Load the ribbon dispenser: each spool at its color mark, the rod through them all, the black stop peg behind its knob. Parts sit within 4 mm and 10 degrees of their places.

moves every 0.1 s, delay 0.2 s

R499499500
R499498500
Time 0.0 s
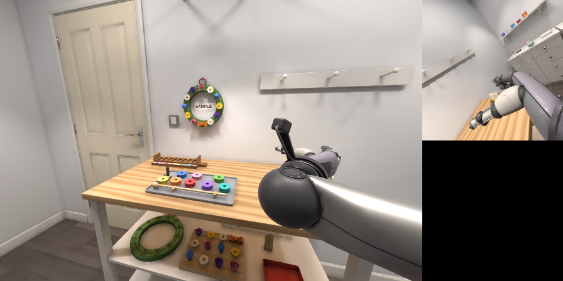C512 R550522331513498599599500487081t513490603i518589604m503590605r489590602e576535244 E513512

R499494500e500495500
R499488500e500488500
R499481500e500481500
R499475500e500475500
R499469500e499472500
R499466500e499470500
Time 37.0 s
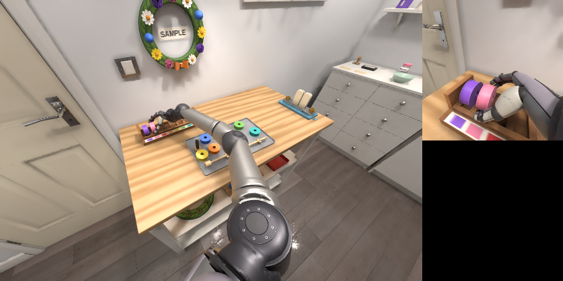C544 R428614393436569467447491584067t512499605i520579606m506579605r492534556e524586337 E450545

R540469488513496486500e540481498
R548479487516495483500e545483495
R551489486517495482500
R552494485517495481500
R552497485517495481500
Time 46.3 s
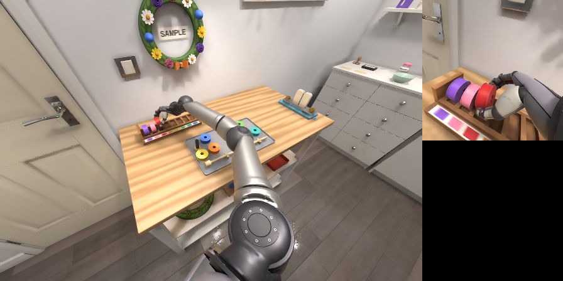C544 R435610397445580475445487582050t512508605i520570605m505570605r492536547e527583338 E450545

hold
R500502499
R499505498
R498507497
R497506497
R497504497
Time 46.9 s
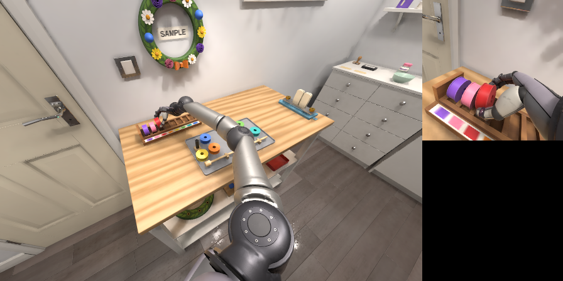C544 R435612397445580475445487582050t512508605i520570605m505570605r492536547e527583338 E450545

R497502497499501501500
R500503498497501504500
R502505500495500508500
R505507501494500511500
R505508502494500511500t500513499i499494500m500492499
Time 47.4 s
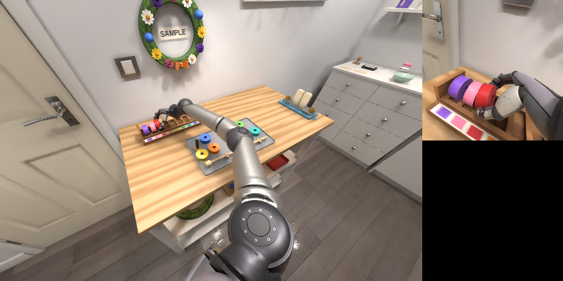C544 R435614396442577474446487583049t512508605i520570605m505570605r492536547e528585338 E450545

R504506501495500508500t500505500i500498500m500497500
R502503500497500505500t500499500i500501500m500501500
Rt500498500i500502500m500502500
Rt500497500i500503500m500503500
Rt500496500i500504500m500504500
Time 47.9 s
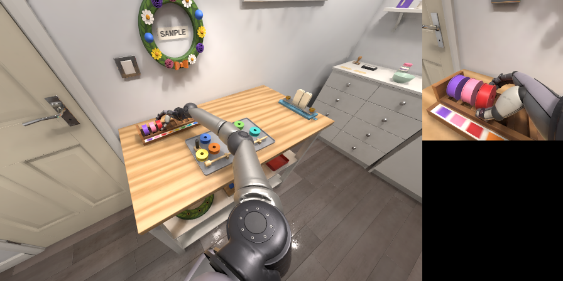C544 R436616397434569469447487584053t512506605i520572605m505572605r492536547e528588337 E450545

R500499499t500495500i500506500m500506500r500499504
Rt501496500r500498505
Rr500498506
Rr500499504
Rr500500503
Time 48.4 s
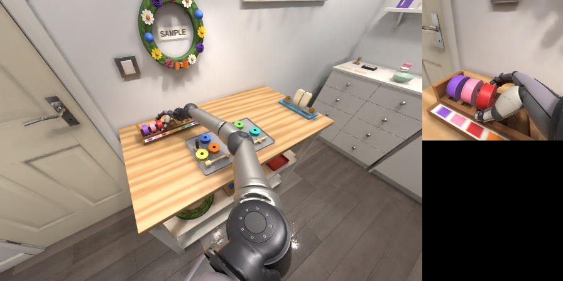C544 R436616397434569469447487584065t512501605i520578605m505578605r492534552e528588337 E450545

Rr500500502
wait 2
R500493499t500499500i500501500m500501500
R501485498
R507472495500502500500
R517463491499504499500
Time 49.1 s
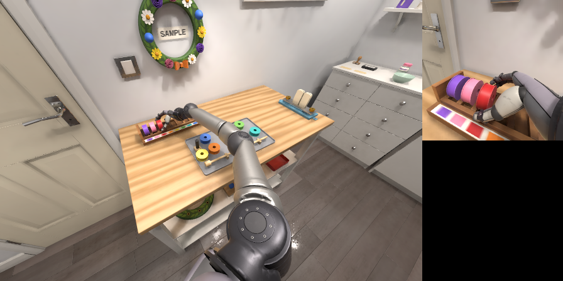C544 R436615397434569469447487584066t513500605i520579605m505579605r492534555e528587337 E450545

R533463483499507499500e548483495
R548470476498510498500
R559483469497512498500
R565491466497513498500
R567499464496514498500
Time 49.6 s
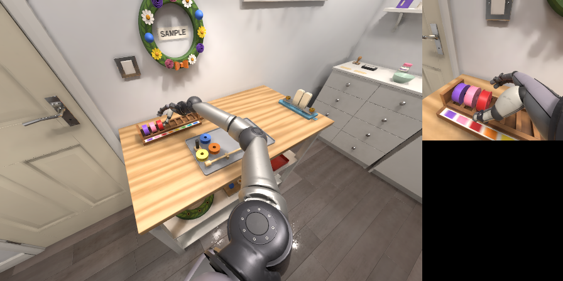C544 R449603392433569475455489589067t513499605i520579605m505579605r492534555e547581335 E450545

R567501464496514498500
R567503464496514498500
R567503464497514498500
R567504465497514498500e549470446
R566504465496514498500
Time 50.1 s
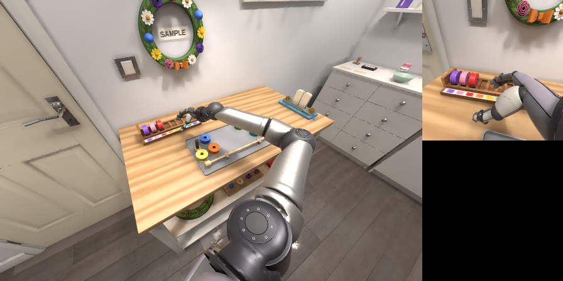C544 R474603380430570485473494596067t513499605i520579605m505579605r492534555e572571320 E450545

R566507465496514498500
R563511466496513497500
R555521471497512498500
R544529477497509498500
R528531485498506499500
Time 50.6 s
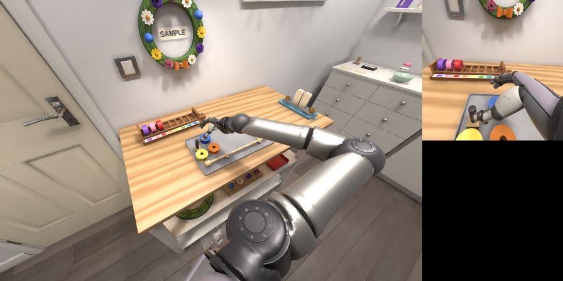C544 R498606369430572494489498599067t513499605i520579605m505579605r492534555e587561298 E450545

R514527492
R505518496
hold
hold
hold
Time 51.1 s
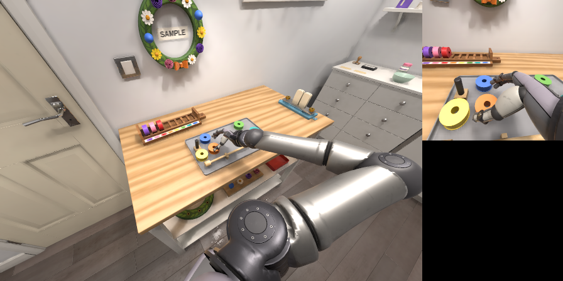C544 R507616364431572497496500600067t513499605i520579605m505579605r492534555e590562293 E450545

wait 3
R498500500
R498500501
hold
R498500500
hold
hold
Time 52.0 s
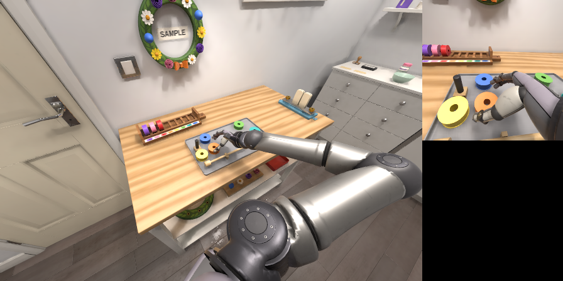C544 R507616365431572497496500600067t513499605i520579605m505579605r492534555e590562293 E450545

hold
R499503500
R499507500
R499514500
R499518500
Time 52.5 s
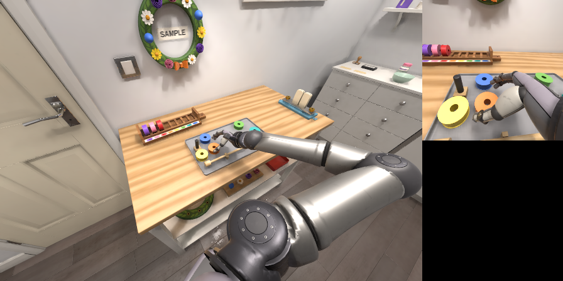C544 R507617365431572497496500600067t513499605i520579605m505579605r492534555e590563293 E450545

R499519499
R499515499
R499510499
hold
hold
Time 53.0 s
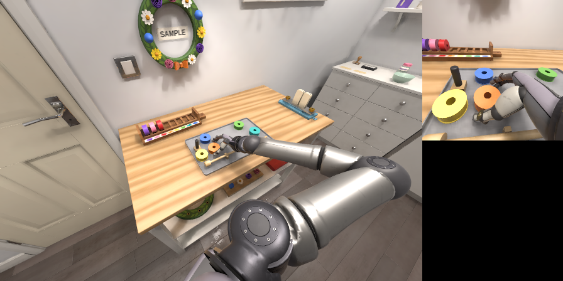C544 R507623365431572497496500600067t513499605i520579605m505579605r492534555e590567294 E450545

Rt500504500i500496500m500496500
Rt500511500i500488500m500488500
Rt500511500i500488500
Rt500504500i500499500m499496500
Rt500505500i499499500
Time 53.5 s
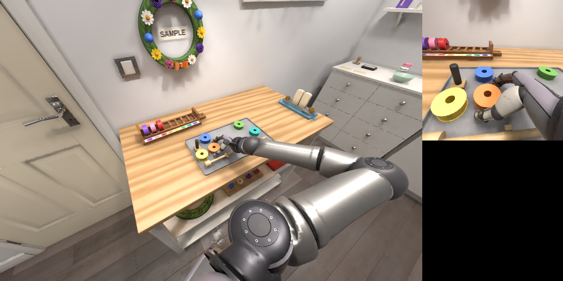C544 R507624365431572497496500600053t513506605i520571605m506571605r492534555e590568294 E450545

Rt501512499i499496500m499497499r500500498
R499499500t501517499i499492500m499493499
R499494500r500500497
R498486501500500499500t501517498i499489499m500490498e498488501
R493471505501499497500r500500498e496481503
R486459511502498494500t500517498r500500498e494481509
R474457521504497489500m500491499r500500498e486489526
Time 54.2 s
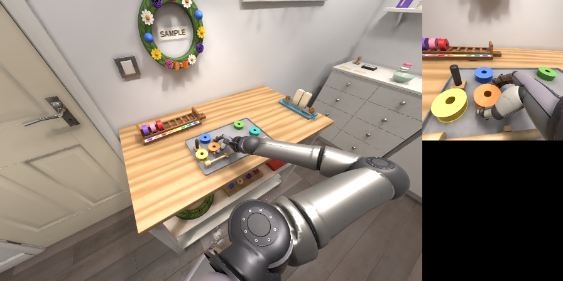C544 R507622365431572497496500600050t513508605i520571605m505571605r492534552e590565294 E450545

R462461531506495484500e478500543
R453470538507494480500i500491499r500500498e469512557
R449478542508494477500e458520565
R448485542508494477500
R449488541509494476500r500501499
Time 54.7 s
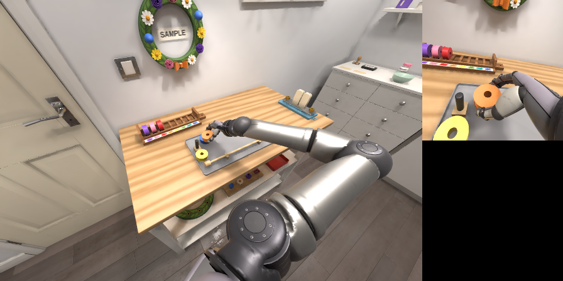C544 R494607377448586499489494599050t512508605i520570605m506571605r492534549e581565310 E450545

R450490539509494477500
R451491536509494477500
R452492532509494477500
R453492528509494476500t502518498r500501499
R455492523509493475500
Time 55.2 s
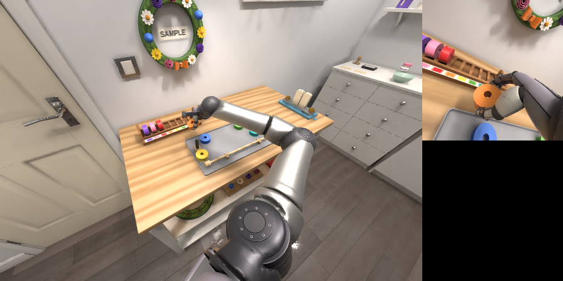C544 R478604390473596505479489597050t512508605i520570605m506571605r492535548e558577330 E450545

R456492519509493475500
R458492515509493475500e435503513
R460492511510494476500e436501509
R462492507510494476500
R463494504509493476500
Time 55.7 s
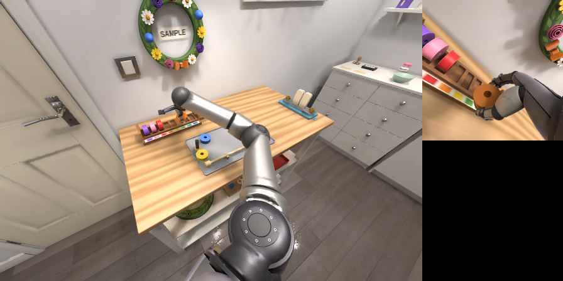C544 R460602399507598517465487593050t513508605i520570605m506571605r492536547e532580338 E450545

R464496502509493476500
R464501501509493476500e448488495
R467511501509494477500e453487493
R471520501508494480500e460489492
R481523501506496486500e473494494
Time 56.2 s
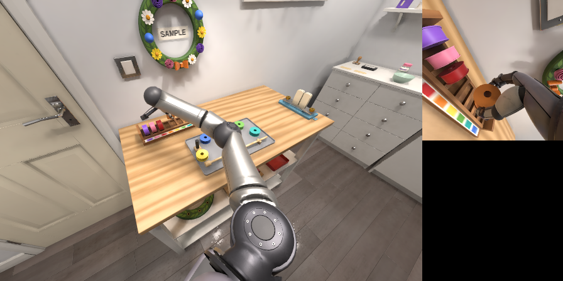C544 R448601401533590528454489588050t513508605i520570605m506571605r492536547e511577337 E450545

R489522500e486498496
R496515499e495501498
hold
hold
hold
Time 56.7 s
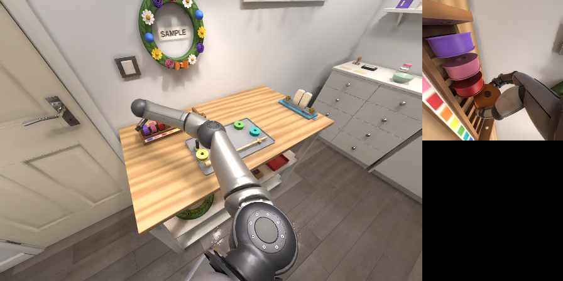C546 R440608399545582535450491586050t513508605i520570605m506571605r492536547e500575331 E450545

hold
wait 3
R502498498
hold
hold
hold
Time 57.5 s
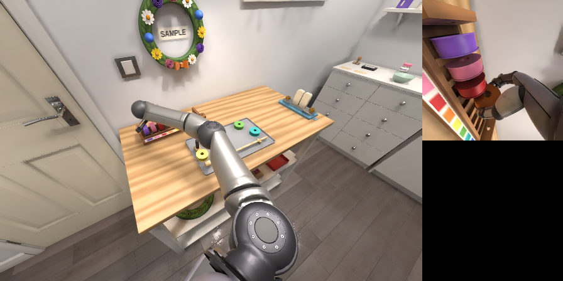C544 R443609402545582535449491585050t513508605i520570605m506571605r492536547e504575335 E450545

hold
R501502499
R501506499500500499500
R501508499
R501508499
R501507500
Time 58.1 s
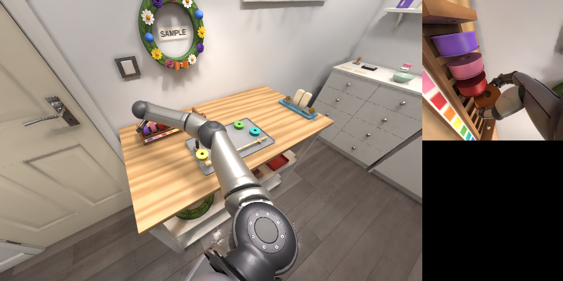C546 R440610399545582535450491586050t513508605i520570605m506571605r492536547e500575331 E450545

R502505500
R503503501
R503502500501500499500
R501503499503500496500
R498506497505500492500e491499497
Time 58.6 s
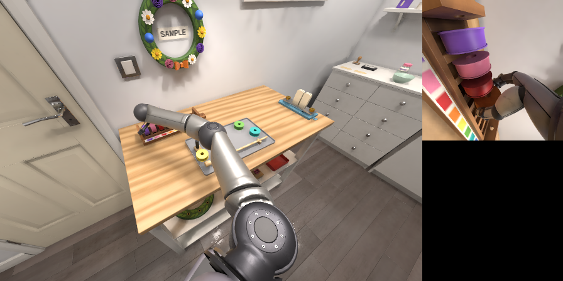C546 R441612399546582535450492586050t513508605i520570605m506571605r492536547e501576331 E450545

R495508496508500488500e483496495
R494508495509500486500t500514499i499493500m500494499e478495494
R495505496507500489500t500505500i500498500m500498500
Rt500499500i500501500m500501500
R499500498502500497500t500498500i500502500m500502500
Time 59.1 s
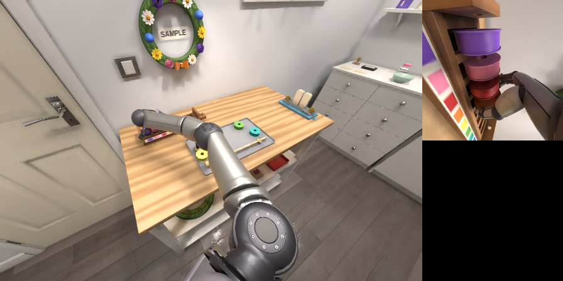C546 R440615398557571541449491586050t513508605i520570605m506571605r492536547e495575329 E450545

Rt500497500i500503500m500503500
Rt500496500i500504500m500504500
Rt500495500i500506500m500505500r500499504
hold
Rr500500505
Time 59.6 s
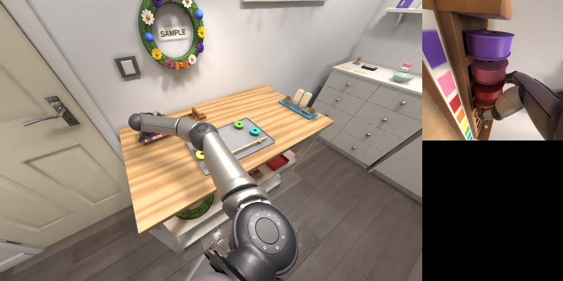C544 R442616401558569543447491584059t513503605i520575605m506575605r492536547e498576333 E450545

Rr500499505
hold
hold
R501493499i500499500r500500501
R501485498t500501500
